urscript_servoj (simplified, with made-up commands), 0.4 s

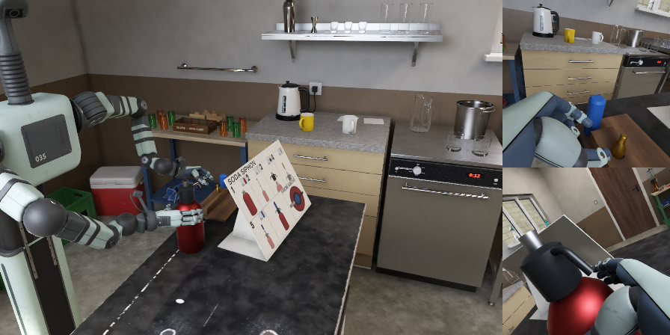R joints 67 3 49 84 -47 30 -23, 446 204 157, 0 99 -14, 100 0 0, 81, tips 13 -22 96, 18 101 97, 4 102 98, -11 102 95. L joints 127 103 -18 108 -57 46 -31, 325 549 80, 83 5 -56, 6 -100 0, 20, tips 13 -17 105, 13 -62 105, 5 -37 62, -9 -34 56. Torso joints 841. Base. Camera 1128 -721 788, -39 83 -40, 91 42 -2
right: servoj([1.1749, 0.0534, 0.8623, 1.4668, -0.8126, 0.5197, -0.3938])
right: rq_move(0)
right: set_thumb([0.013, -0.022, 0.096])
right: set_index([0.018, 0.101, 0.097])
right: set_middle([0.004, 0.102, 0.098])
right: set_ring([-0.011, 0.102, 0.095])
left: servoj([2.2220, 1.8007, -0.3224, 1.8803, -0.9975, 0.8020, -0.5428])
left: rq_move(192)
left: set_thumb([0.013, -0.017, 0.105])
left: set_index([0.013, -0.062, 0.105])
left: set_middle([0.005, -0.037, 0.062])
left: set_ring([-0.009, -0.034, 0.056])
set_torso([0.841])
set_base([0.000, 0.000, 0.0000])

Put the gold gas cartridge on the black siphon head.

right: servoj([1.1731, 0.0519, 0.8626, 1.4633, -0.8121, 0.5186, -0.3928])
right: set_thumb([0.012, -0.023, 0.096])
right: set_ring([-0.010, 0.102, 0.094])
left: servoj([2.3359, 1.9173, -0.3539, 1.8205, -0.9689, 0.7275, -0.6117])
left: rq_move(193)
left: set_thumb([0.013, -0.016, 0.105])
left: set_middle([0.005, -0.037, 0.063])
set_base([0.000, 0.000, -0.0005])
